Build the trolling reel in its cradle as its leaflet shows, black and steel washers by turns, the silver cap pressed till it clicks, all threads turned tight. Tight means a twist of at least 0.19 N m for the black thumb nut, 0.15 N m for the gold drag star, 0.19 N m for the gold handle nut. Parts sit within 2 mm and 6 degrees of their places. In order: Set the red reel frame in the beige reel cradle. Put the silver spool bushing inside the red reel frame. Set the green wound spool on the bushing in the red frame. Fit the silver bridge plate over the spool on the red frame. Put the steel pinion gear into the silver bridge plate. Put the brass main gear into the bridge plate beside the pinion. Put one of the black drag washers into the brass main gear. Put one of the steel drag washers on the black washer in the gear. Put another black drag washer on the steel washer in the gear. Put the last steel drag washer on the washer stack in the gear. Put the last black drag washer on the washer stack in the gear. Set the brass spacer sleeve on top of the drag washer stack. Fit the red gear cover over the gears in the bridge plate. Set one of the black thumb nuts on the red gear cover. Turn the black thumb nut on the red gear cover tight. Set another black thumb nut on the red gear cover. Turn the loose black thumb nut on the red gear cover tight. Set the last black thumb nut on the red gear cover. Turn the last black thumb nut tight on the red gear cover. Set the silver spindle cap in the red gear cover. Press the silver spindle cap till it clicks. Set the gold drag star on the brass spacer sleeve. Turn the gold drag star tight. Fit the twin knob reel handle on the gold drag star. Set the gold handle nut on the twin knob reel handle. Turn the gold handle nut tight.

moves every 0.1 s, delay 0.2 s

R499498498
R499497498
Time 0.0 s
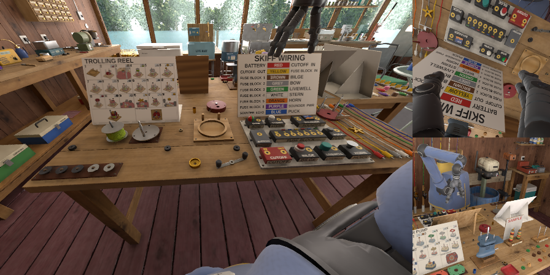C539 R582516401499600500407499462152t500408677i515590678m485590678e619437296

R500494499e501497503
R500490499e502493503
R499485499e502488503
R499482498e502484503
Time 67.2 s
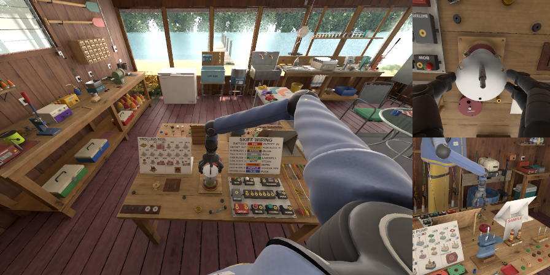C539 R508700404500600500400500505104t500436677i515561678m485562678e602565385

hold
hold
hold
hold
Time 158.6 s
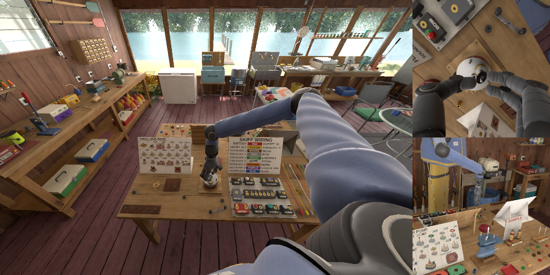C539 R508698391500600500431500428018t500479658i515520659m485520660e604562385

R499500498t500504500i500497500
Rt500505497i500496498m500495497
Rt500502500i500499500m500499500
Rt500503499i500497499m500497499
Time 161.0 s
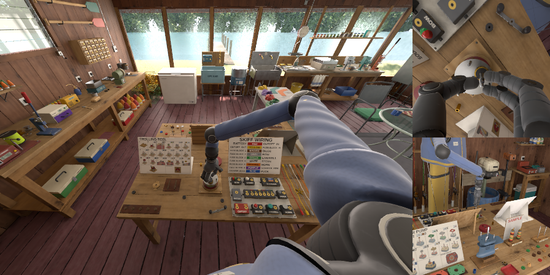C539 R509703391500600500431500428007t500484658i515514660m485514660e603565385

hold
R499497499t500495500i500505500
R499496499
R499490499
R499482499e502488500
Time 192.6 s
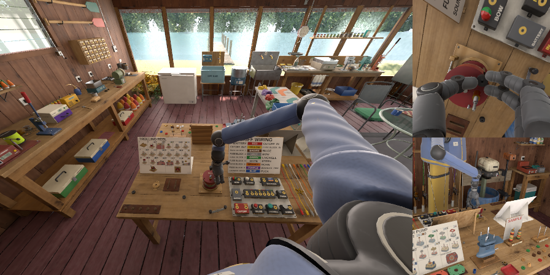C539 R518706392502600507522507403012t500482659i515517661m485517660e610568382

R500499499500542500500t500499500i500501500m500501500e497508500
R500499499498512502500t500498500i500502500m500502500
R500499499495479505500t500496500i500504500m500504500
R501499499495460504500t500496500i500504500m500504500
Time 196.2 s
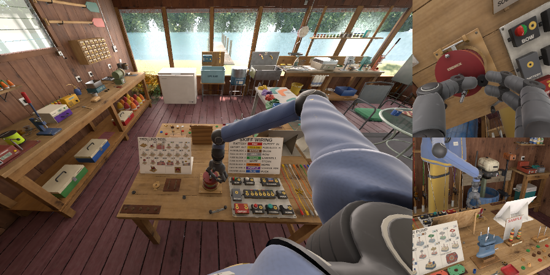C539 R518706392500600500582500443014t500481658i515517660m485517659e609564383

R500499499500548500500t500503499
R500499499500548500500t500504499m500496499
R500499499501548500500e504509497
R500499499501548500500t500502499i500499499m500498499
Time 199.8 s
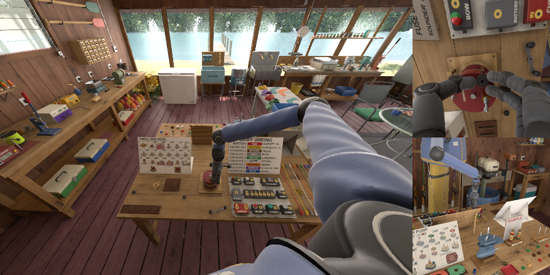C539 R518706392500600500491500400019t500478658i515520660m485520660e612570381

R499498499500452500500m500501500
R499498498500452500500t500502500i500499500m500499500e494492503
R499498498500452500500t500505500i500496500m500495500
R499498498500453500500
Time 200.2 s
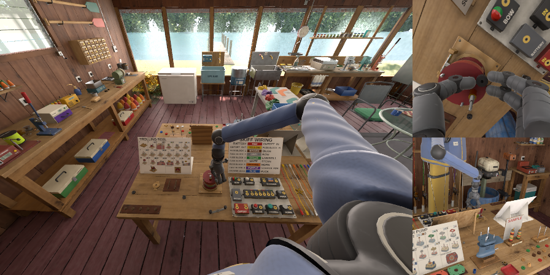C539 R518707392500600500557500418020t500478658i515520660m485521660e611567382

R499499499500480500500t500501500i500499500m500499500
R500499499500517500500t500501499i500500499m500500499e502502499
R500499499500541500500i500499499
R500498499500548500500t500502499i500498499m500498499
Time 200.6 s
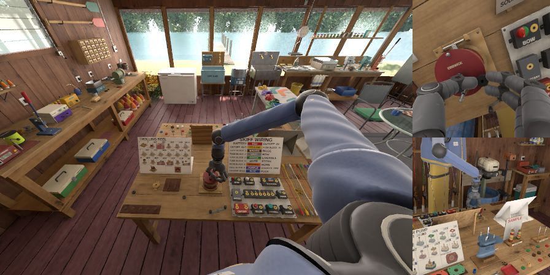C539 R518706392500600500586500449014t500481658i515518660m485517660e609563383

R500499499500549500500i500498500
R500499499501549500500t500503499e504510497
R500499499501548499500m500497499
R500499499500548500500i500498499
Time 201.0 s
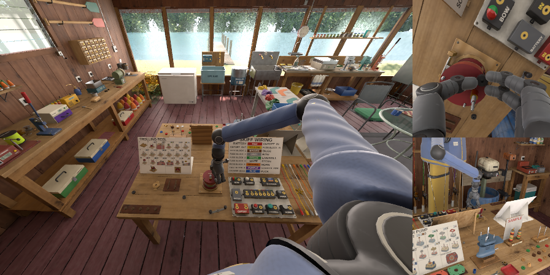C539 R518706392500600500535500406013t500482658i515517659m485517659e611567382

R500499499500548500500t500501499i500499499m500498499e506510496
R500499499500547500500t500499500i500501500m500501500
R499499499500521500500t500498500i500502500m500502500
R499499499500483500500t500497500i500503500m500503500e498498501
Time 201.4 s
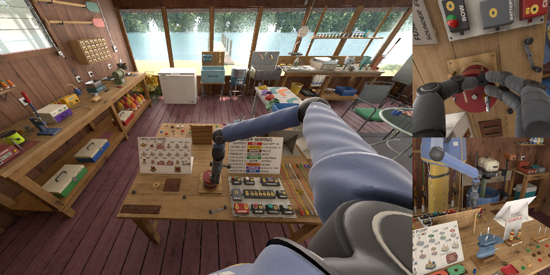C539 R519706393501600500467500406013t500482658i515517659m485517660e613570381

R499499499500459500500
R498498499500452500500t500498500
R498498498500451500500e496491503
R499498498500451500500t500499501i500501501
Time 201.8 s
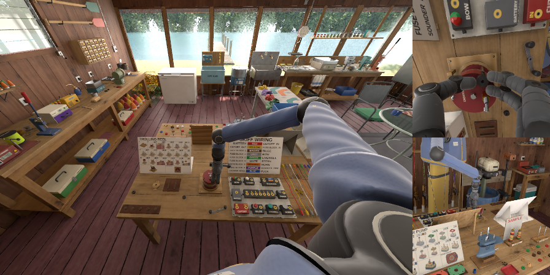C539 R518706393500600500490500400018t500479658i515520659m485520659e612570381

R499498498500452500500
R499499498500452500500t500502501i500499501m500499501e495491503
R499499498500452500500t500506500i500495500m500496500
R499498498500453500500m500495500
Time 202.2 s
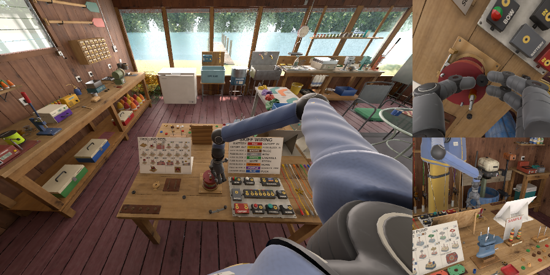C539 R518706392501600500557499418020t500478659i515520660m485520660e610567382

R500499498500480500500t500501499i500499499m500499499
R500498499500517500500t500502498i500499498m500499499e504504498
R500499499500541500500i500498498
R500499499501548500500t500503499m500498500e505509497
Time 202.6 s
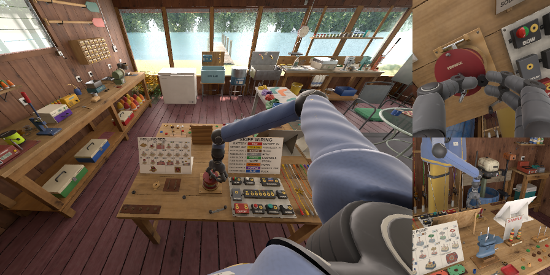C539 R518706392501600500586499449014t500481659i515517660m485517660e609564383

R500499499501549500500i500498500
R500499499500549500500t500503499m500497499
R500499499500549500500i500497499e506511496
R500500498500549500500t500504498i500497499m500496498
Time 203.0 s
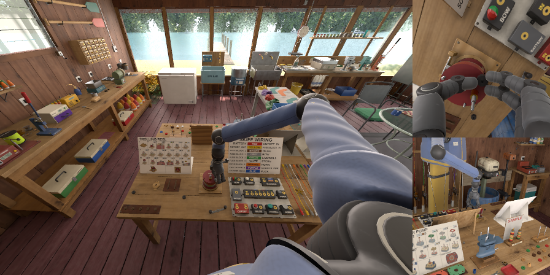C539 R518706393500600500535500406013t500482658i515517659m485517660e610567382

R500500498500548500500t500502499i500499499m500498499e504508497
R500500498500547500500t500499500i500501500m500501500
R499499499500520500500t500498500i500502500m500502500
R499499499500483500500t500497500i500504500m500504500
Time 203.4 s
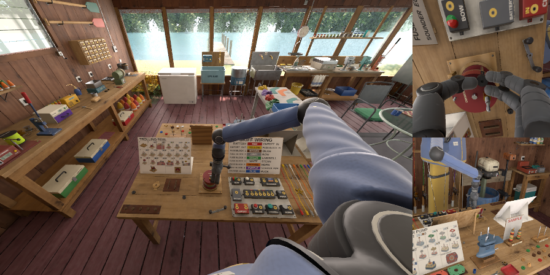C539 R519707393500600500467500406013t500482658i515517659m485517660e613571381

R499499499500459500500t500497500i500503500m500503500e495493503
R499499498500452500500
R498498499501451500500
R499498498501452500500e495491503
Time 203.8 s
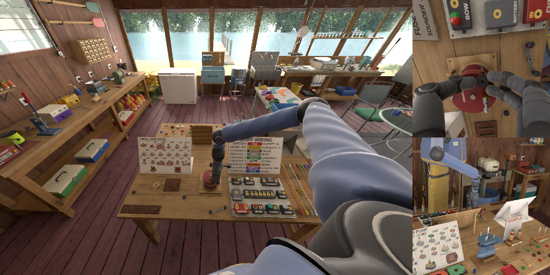C539 R518707393500600500491500400019t500479658i515520659m485521660e612570381

R499498499500452500500
R499498498500452500500t500503501i500499501m500499501
R499498498500452500500t500505501i500496501m500495501
R499498498500452500500t500505500m500495500e493491503
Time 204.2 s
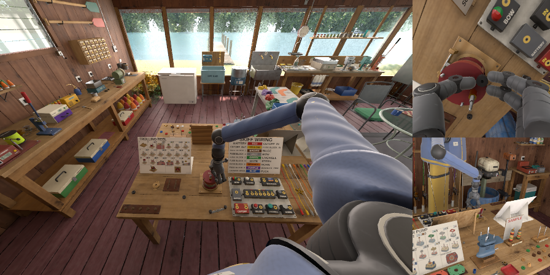C539 R518706393500600500557500418020t500478658i515520659m485521660e610566382

R499499498500466499500t500500499i500500499m500499499
R499499498500485500500t500502498i500499498m500499498
hold
R500498499500500500500t500503499i500498500m500498499
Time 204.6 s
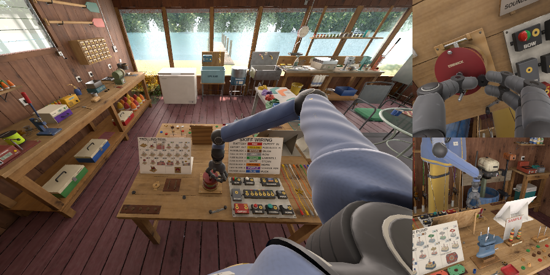C539 R518707392501600500592499461014t500481658i515518660m485518660e608563383

hold
hold
R500499499500514500500t500503499i500498499m500497499
R501499499500533500500
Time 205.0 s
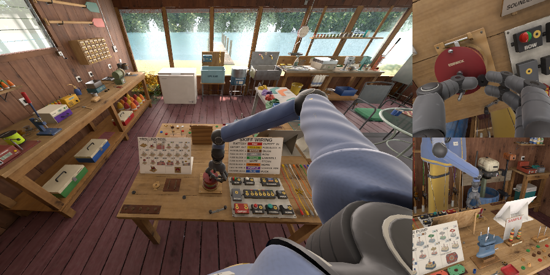C539 R518707392501600500593500462013t500482658i515517660m485518660e608563383

R501499499500545500500t500504499i500497499m500496499
R501499499500548500500t500505498e505509497
R501499499501549500500i500496498m500495498
R501499499501549500500t500506497
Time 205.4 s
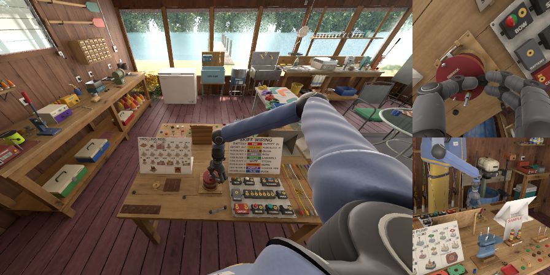C539 R518707392500600500565500424013t500482658i515517660m485517660e610566382

R501499499500548500500i500495498
R501500499500548500500e504508497
R500499498500548500500t500503499i500498499m500498499
R500499498500547500500t500499500i500501500m500501500
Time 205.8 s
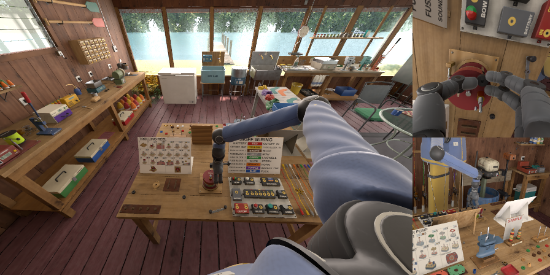C539 R519706393500600500501500400013t500482658i515517660m485517660e612569381

R500499498500521500500t500498500i500502500m500502500
R499499499500484500500t500496500i500504500m500503500
R498499499500459499500i500503500m500503500e495491504
R498499499500452499500
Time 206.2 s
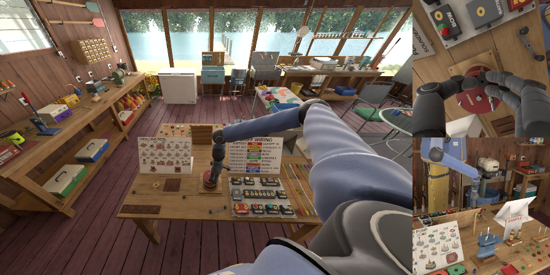C539 R519706392500600500459500409015t500481658i515518660m485519660e614572380

R498498499500451500500t500499500
R499498498500451500500e498492502
R499498499500452500500
R499498498500452500500t500502500i500499500m500498500
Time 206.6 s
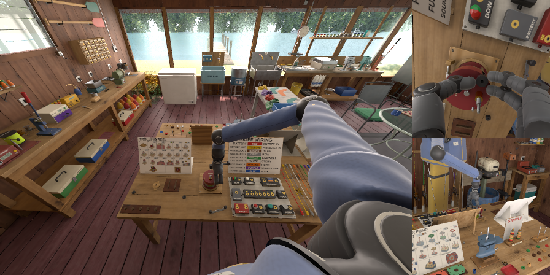C539 R519707392501600500526500403020t500478658i515520660m485521660e611569381

R499498498500452500500t500505500i500495500m500495500e497492502
R499498498500453500500t500505500m500495500
R499499498500480500500t500499500i500500501m500499500
R500499499500517500500t500501499i500499500m500498499e502502499
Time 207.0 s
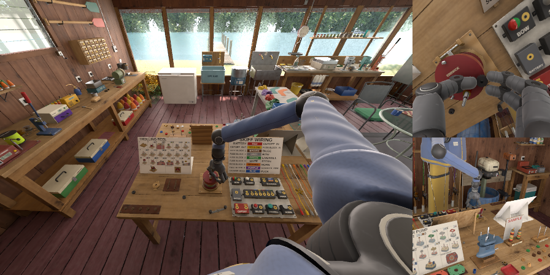C539 R518706392501600500582500443015t500481658i515518660m485518660e609565382

R500499499500541500500i500500499
R500499500500548500500t500503499i500498499m500498499
R500499499500549500500t500503499m500497499
R500499499500548500500t500503499i500498499e507510496
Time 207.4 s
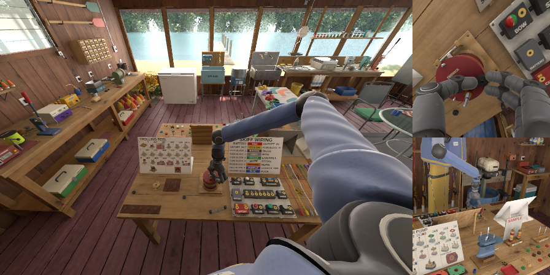C539 R518706392501600500565500424013t500481658i515517660m485517660e610565383

R500499499501548500500t500504499i500497499m500496498
R500499499501548500500e504508497
R500499499500548500500t500502499i500499499m500498499
R500499498500547500500t500499500i500501500m500501500
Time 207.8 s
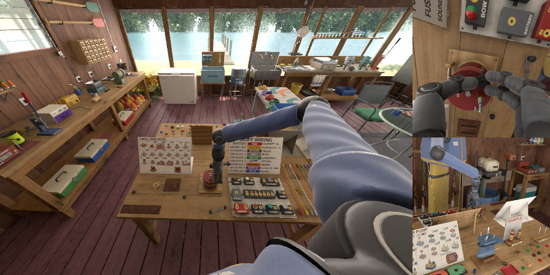C539 R518707393500600500500500400013t500482658i515517660m485517660e612569381

R500499498500521500500t500498500i500502500m500502500
R499499499500483500500t500496500i500503500m500503500e498498501
R499499499500459500500i500503500m500503500
R498498499500452500500e496491503
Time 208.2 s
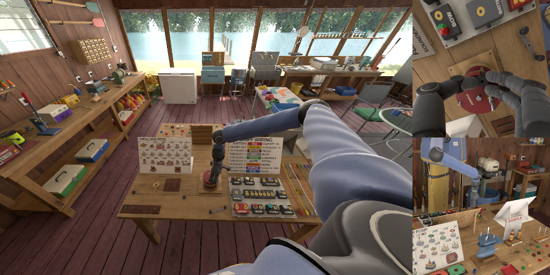C539 R519707392500600500459500409015t500481658i515518660m485519660e614572380

R498498498500452500500
R499498498500452499500
R499499499500452500500e495492503
R499499499500451500500t500503501i500499501m500498500
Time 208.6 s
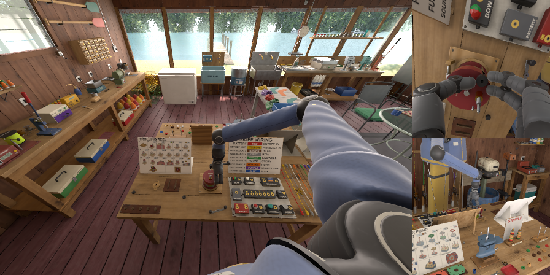C539 R518707392500600500525500403020t500478658i515520660m485521660e612569381

R499498498500452500500t500506501i500495501m500495500
R499498498500453500500t500505500i500495500m500495500e494491503
R499498498500480500500t500502499i500499499m500499499
R500499499500517500500t500502498i500500499m500499499
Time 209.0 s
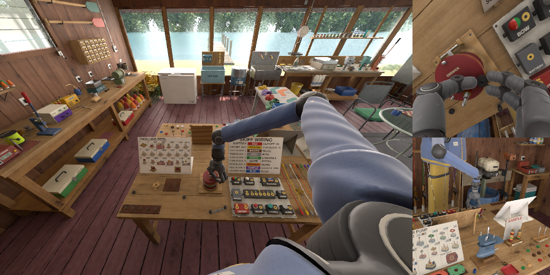C539 R518706392501600500582500442014t500481659i515518661m485518660e609565382

R501499499500541500500t500504498i500498498m500496498
R501499499501548500500t500503499i500498499m500497499e507511496
R501499499501549500500
R500499499500548500500i500497499e504509497
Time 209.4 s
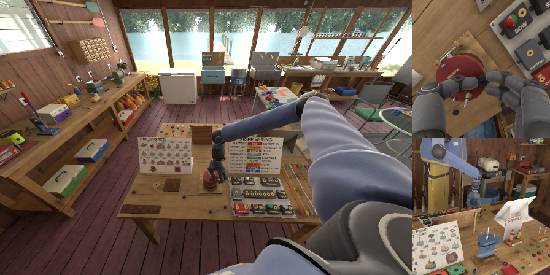C539 R518706393500600500565500424013t500482658i515517660m485518660e610565382

R500499498500548500500t500504498m500496498
R500499498500548500500
R500499498500548500500t500502499i500499499m500498499e504508497
R500499498500547500500t500499500i500501500m500501500
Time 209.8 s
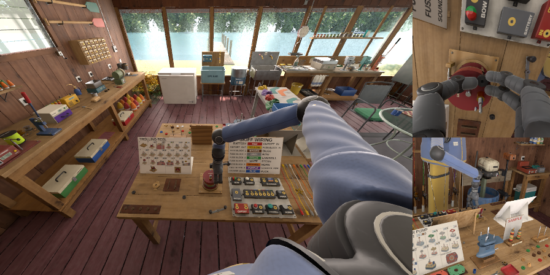C539 R519707393500600500501500400013t500482658i515517660m485518660e612569381

R499499499500521500500t500498500i500502500m500502500
R499499499500484500500t500497500i500504500m500504500
R498499499500459500500t500497500i500503500m500503500
R498499499500452500500i500502500e496492503
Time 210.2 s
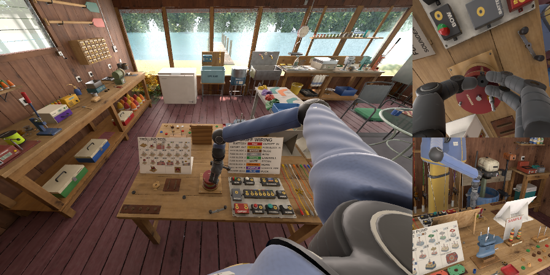C539 R519707392500600500459500409015t500481658i515518660m485519660e613572380

R498498499500451500500
R499498499501451500500t500499500e495491503
R499498498500452500500
R499498498500452500500t500502500i500499500m500498500
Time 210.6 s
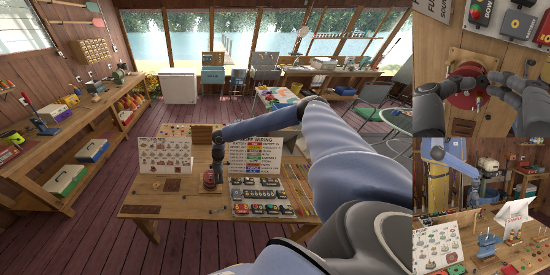C539 R518707392501600500526499403020t500478658i515521660m485521660e611569381

R499498498500452500500t500505500i500495500m500495500e495490503
R500499498500452500500m500495500
R499498498500466500500t500499500i500499500m500499500
R500499498500485500500t500501499i500500499m500499499
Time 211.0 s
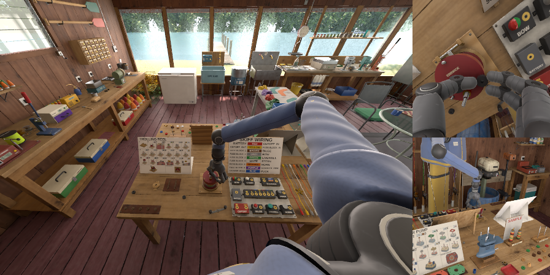C539 R518707392500600500582500442015t500481658i515518660m485518660e609565383

R500499499500497500500i500499499
Rt500504499i500498499m500497499
Rt500502499m500498499
R500499499500514500500t500503499m500497499
R500499499500533500500i500498499
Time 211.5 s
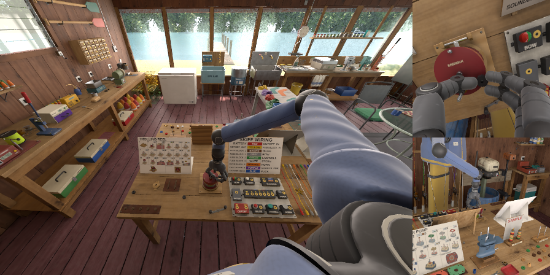C539 R518707392500600500593500462013t500481658i515517659m485517660e608563383

R500499499501545500500t500504498i500497499m500496498e505509497
R500499499501548500500
R500499499500548500500t500505498i500496499m500495498
R500499499500548500500e504510497
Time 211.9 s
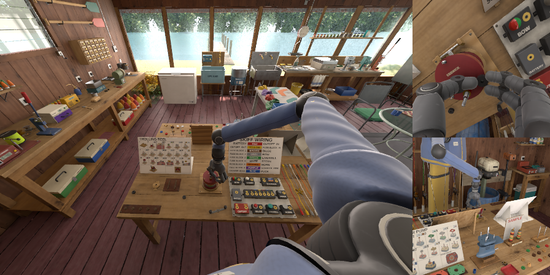C539 R518707392500600500571500430013t500482658i515517659m485517660e610565382

R500499499500548500500t500506497i500495498m500494497
R500499499500548500500
R500499499500549500500t500503499i500498499m500497499e506510496
R500499499501547500500t500499500i500501500m500501500
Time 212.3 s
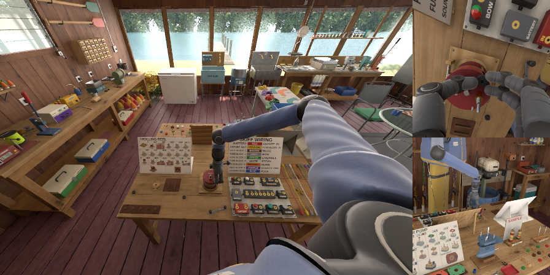C539 R519706393500600500510500400013t500482658i515517660m485517660e612569381

R499499499501521500500t500498500i500502500m500502500
R499499499500483500500t500496500i500503500m500503500e498497501
R498499499500459500500i500503500m500503500
R498498499500452500500
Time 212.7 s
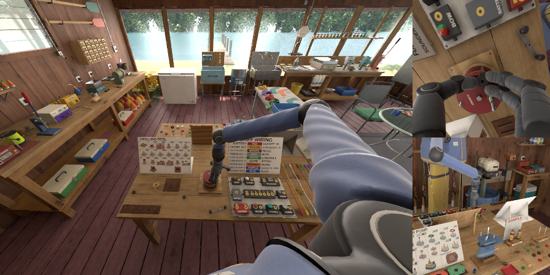C539 R519707393500600500455500411014t500481658i515517659m485518660e614572380

R499498498500451500500e495492503
R499498498500452499500
R499498498500452500500
R499499498500452500500t500503501i500499501m500498500e497492502
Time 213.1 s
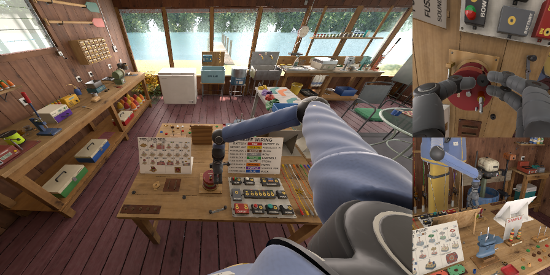C539 R519707392500600500517500401020t500478658i515520660m485521660e612569381

R500499498500452500500t500506501i500496501m500495500
R499498499500453500500t500505500i500495500m500495500
R499499498500480500500t500502499i500499499m500499499
R500499498500517500500t500502498i500500499m500499499e501504499
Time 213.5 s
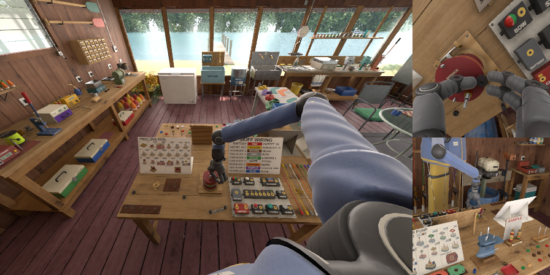C539 R518707392500600500576500436016t500481659i515519660m485519660e609565382

R500499499500541500500t500504498i500498499m500497498
R501499499500548500500t500503498i500498499
R501499499500548500500t500503499e504509497
R501499499500548500500i500498499
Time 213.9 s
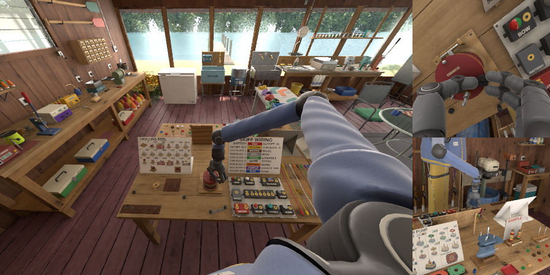C539 R518706392500600500571500430013t500482658i515517660m485518660e610565382

R500499499501548500500i500497499m500496499
R500499498501549500500
R500499498500548500500t500502499i500499499m500498499e504508497
R500499498500547500500t500499500i500501500m500501500
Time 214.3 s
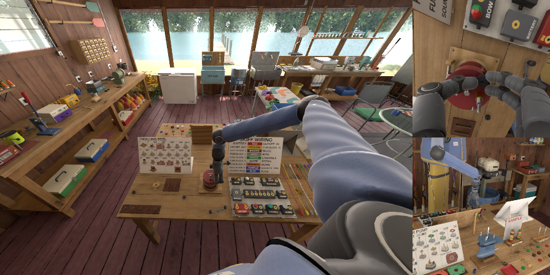C539 R519707393500600500509500400013t500482658i515517660m485518660e612569381

R499499499500520500500t500498500i500502500m500502500
R499499499500483500500t500497500i500504500m500504500
R498499499500459500500i500503500m500502500e496492503
R498498499500452500500t500498500
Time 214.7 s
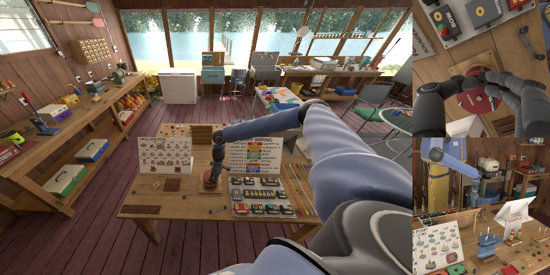C539 R519707392500600500455500411014t500481658i515518660m485518660e614572380

R498497499500451500500t500498500
R499498498500452499500
R499498499500452500500e495491503
R499499498500452500500t500502501i500499501m500498500
